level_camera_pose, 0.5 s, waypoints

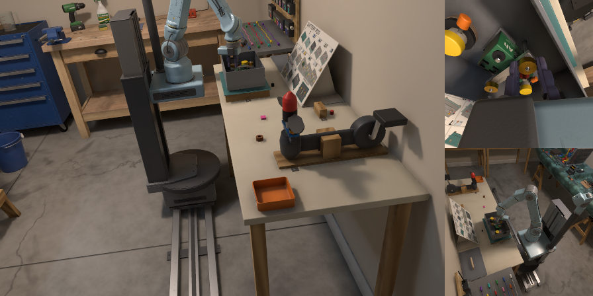R -2 589 1722, 0 100 1, -91 -1 41, 24. Base. Camera 1539, -6 52 85, 99 11 0
R500647681500600501409499541024 B500500500

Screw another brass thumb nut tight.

R497647679499600501501499600000
